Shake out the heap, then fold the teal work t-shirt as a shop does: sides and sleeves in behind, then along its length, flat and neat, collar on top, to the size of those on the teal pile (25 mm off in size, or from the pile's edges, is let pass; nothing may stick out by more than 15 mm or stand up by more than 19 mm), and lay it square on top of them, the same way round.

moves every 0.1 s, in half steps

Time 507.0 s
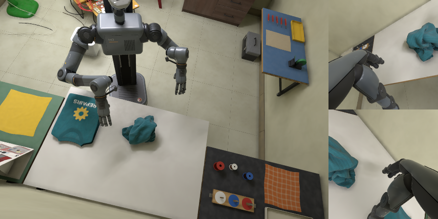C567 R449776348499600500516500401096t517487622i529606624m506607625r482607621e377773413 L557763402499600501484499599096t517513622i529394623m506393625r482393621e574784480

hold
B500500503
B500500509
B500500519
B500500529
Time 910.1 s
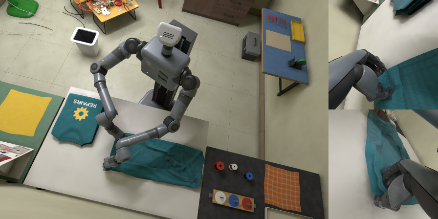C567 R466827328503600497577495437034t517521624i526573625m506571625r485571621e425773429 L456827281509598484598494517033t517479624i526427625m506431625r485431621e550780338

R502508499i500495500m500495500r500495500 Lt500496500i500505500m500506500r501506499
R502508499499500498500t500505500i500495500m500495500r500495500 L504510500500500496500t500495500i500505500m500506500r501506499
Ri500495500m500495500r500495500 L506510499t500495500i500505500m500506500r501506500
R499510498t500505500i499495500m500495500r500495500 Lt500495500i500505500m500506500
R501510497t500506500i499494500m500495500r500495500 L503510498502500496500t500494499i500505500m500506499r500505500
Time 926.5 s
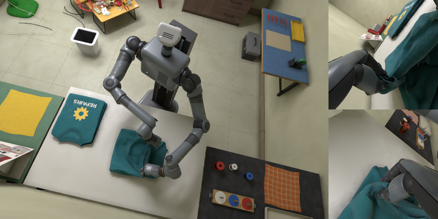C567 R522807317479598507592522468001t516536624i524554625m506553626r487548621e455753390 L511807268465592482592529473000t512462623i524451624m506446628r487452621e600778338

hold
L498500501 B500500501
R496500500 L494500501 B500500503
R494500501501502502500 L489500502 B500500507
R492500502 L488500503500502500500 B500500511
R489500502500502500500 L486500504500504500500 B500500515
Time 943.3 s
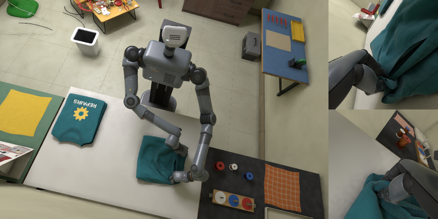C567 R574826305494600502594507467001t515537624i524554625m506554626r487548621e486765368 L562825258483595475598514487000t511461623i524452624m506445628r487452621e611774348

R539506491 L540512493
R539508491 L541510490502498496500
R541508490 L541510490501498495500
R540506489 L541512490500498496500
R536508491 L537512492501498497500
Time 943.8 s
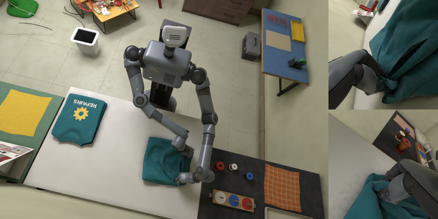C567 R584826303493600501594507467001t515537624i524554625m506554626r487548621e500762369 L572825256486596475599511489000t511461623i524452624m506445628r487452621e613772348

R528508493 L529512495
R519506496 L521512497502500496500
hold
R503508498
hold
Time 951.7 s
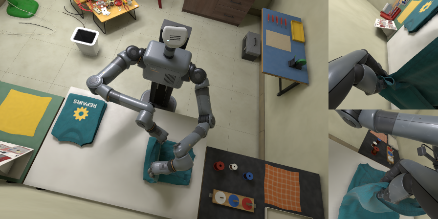C567 R531769315506600497587493450001t515537624i524555625m506554626r487548621e435737380 L520770266479594475598521500000t511461623i524452624m506445628r487452621e604763340

R457462509498506497500 L457460509497496499500
R458466511500506496500 L458466511500496500500
R467472510 L466472508500496500500
R478482506499502498500 L477482504
R489490502500502500500 L489492502
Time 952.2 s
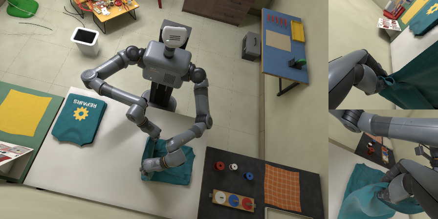C567 R521761317509600495584490447001t515537624i524555625m506554626r487548621e428735387 L511762268481594473598521504000t511461623i524452624m506445628r487452621e598759338

hold
hold
hold
hold
hold
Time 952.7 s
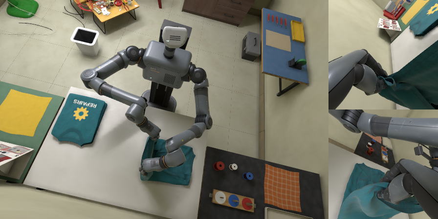C567 R521761317509600495584490446001t515537624i524555625m506554626r487548621e428734387 L510762268481594473598521504000t511461623i524452624m506445628r487452621e598759338

R503500501 L502500499500498500500
R504500500 L506500499 B500500498
R504500500500498500500 L507498500 B500500496
R504500500 L507498500 B500500493
R507500500 L509500499500498500500 B500500490
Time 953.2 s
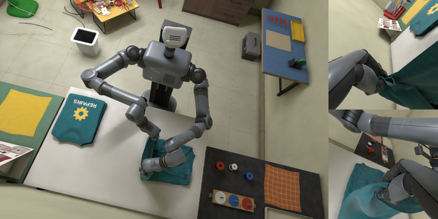C567 R520761317508600495584490446001t515537624i524555625m506554626r487548621e428734387 L510762268480594473598521503000t511461623i524452624m506445628r487452621e598759337

R509500499500498500500 L511500498 B500500487
R512498497 L517500497500496500500 B500500485
R517498497500496500500 L525500495500496500500 B500500484
R524500498500494500500 L534500494500494500500 B500500482
R529500497500494500500 L538498494500494500500 B500500481
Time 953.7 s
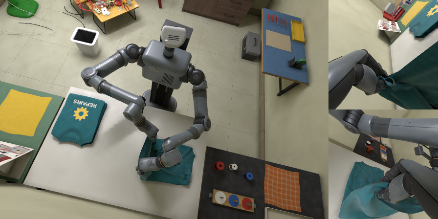C567 R517761318508600495582491444001t515537624i524555625m506554626r487548621e428735391 L505762269480594474598521502000t511461623i524452624m506445628r487452621e596760335

R529500495500494500500 L542500492500494500500 B500500480
R531500494499492498500 L544500493500494500500 B500500479
R534500494499492498500 L546500492500492500500 B500500478
R534500494500492500500 L548500491500492500500 B500500477
R536498495500492500500 L551498492499492498500e537498509 B500500476
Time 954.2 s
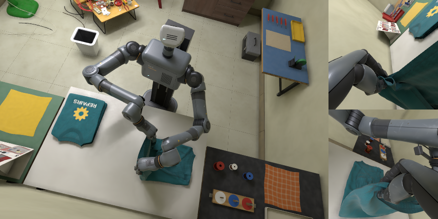C567 R516761318509600495582490443001t515537624i524555625m506554626r487548621e429735394 L504762269479594474598522500000t511461623i524452624m506445628r487452621e595762333

R538498494500492500500 L552498491501492497500 B500500476
R540500493500492500500 L554500490502490499500 B500500477
R540500493500492500500 L554500490500490500500 B500500478
R540498493500490500500 L554500490500492500500 B500500479
R538500494500490500500 L552500491500492500500 B500500479
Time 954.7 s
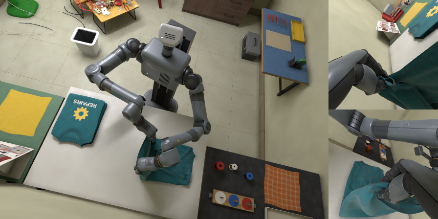C567 R516761318508600495582490443001t515537624i524554625m506554626r487548621e432735397 L503762269480594474598521500000t511461623i524452624m506445628r487452621e596763330

R536500495500492500500e521494481 L551500492500492500500 B500500480
R534500494500494500500e521492481 L546498492500492500500 B500500481
R532498495497492499500e520496482 L546498492500492500500 B500500484
R532500495499492498500 L544500493500494500500 B500500486
R529500495500494500500 L540500493500494500500 B500500488
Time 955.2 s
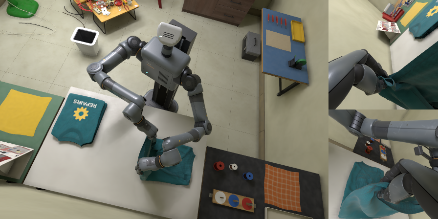C567 R517761318509599495582490444001t515537624i524555625m506554626r487548621e435734398 L505762269479594474598522501000t511461623i524452624m506445628r487452621e597763330

R525500495500494500500 L535500493500494500500 B500500489
R521498497 L529500495500494500500 B500500491
R517498497500496500500 L523500496 B500500494
R513500499 L519498496501498497500 B500500497
R512500500500498500500 L517498497501496497500
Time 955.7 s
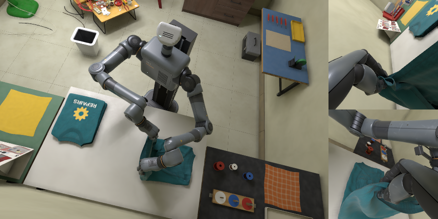C567 R519761317509600495583490445001t515537624i524555625m506554626r487548621e437734398 L508762269480594474598521502000t511461623i524452624m506445628r487452621e599764330

R511500498500498500500 L512500497
L509500499
R503500501
hold
L500500500
R500498500
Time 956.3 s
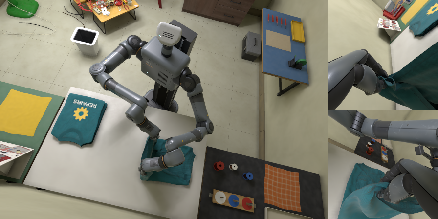C567 R520761317509600495584490446001t515537624i524555625m506554626r487548621e438734397 L510762268481595474598521504000t511461623i524452624m506445628r487452621e600763331

hold
hold
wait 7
R498500501 L498500501
R490508503 L490506503
R478516506 L478514506
